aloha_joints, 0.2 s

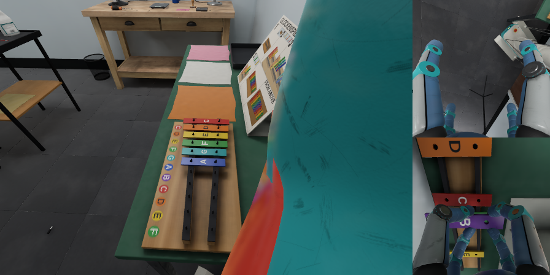R joints -25 99 -65 97 -21 2 125, -7 -636 68, 0 -1 -100, 95 -30 0, 31, tips 0 -22 122, 22 0 122, 0 22 122, -22 0 122. L joints 85 58 -52 88 -83 112 -40, 484 271 508, 0 -1 -100, 0 -100 1, 126, tips 0 73 123, 73 0 123, 0 -73 123, -73 0 123. Torso joints 646. Base. Head -60 45. Camera 116 -71 423, 35 -61 -71, -87 -50 0
[1.476, 1.013, -0.900, 1.534, -1.442, 1.952, -0.694, 1.00, 0.000, 0.073, 0.123, 0.073, 0.000, 0.123, 0.000, -0.073, 0.123, -0.073, 0.000, 0.123, -0.440, 1.721, -1.133, 1.699, -0.363, 0.028, 2.177, 0.25, 0.000, -0.022, 0.122, 0.022, 0.000, 0.122, 0.000, 0.022, 0.122, -0.022, 0.000, 0.122, 0.646, 0.000, 0.000, 0.000, -1.047, 0.784]

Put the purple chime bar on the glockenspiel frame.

[1.476, 1.013, -0.900, 1.533, -1.442, 1.952, -0.695, 1.00, 0.000, 0.073, 0.123, 0.073, 0.000, 0.123, 0.000, -0.073, 0.123, -0.073, 0.000, 0.123, -0.432, 1.727, -1.192, 1.840, -0.345, -0.117, 2.152, 0.13, 0.000, -0.006, 0.114, -0.003, 0.000, 0.109, 0.000, -0.002, 0.109, 0.002, 0.000, 0.109, 0.646, 0.000, 0.000, 0.000, -1.047, 0.783]
